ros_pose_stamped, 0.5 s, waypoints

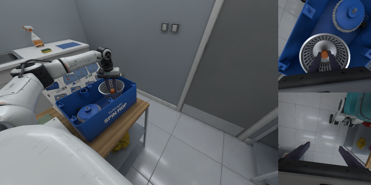R 301 -301 321, 0 0 -100, 0 100 0, 128. L 486 507 122, 0 0 -100, -61 80 0, 31. Base. Head 34 40. Camera 140 48 567, 63 43 -65, 56 -83 0
right_pose: {position: {x: 0.3009, y: -0.3007, z: 0.3212}, orientation: {x: 0.000, y: -1.000, z: 0.001, w: 0.001}}
right_gripper: {position: 0.1280}
left_pose: {position: {x: 0.4864, y: 0.5073, z: 0.1224}, orientation: {x: -0.320, y: 0.947, z: 0.000, w: 0.002}}
left_gripper: {position: 0.0305}
base: {forward: 0.0000, left: 0.0000, turn_left: 0.000}
head: {pan: 0.599, tilt: 0.701}

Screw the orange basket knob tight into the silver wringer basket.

right_pose: {position: {x: 0.3007, y: -0.3008, z: 0.3214}, orientation: {x: 0.000, y: -1.000, z: 0.001, w: 0.000}}
left_pose: {position: {x: 0.4851, y: 0.5061, z: 0.1223}, orientation: {x: -0.072, y: 0.997, z: 0.000, w: 0.002}}
left_gripper: {position: 0.0228}
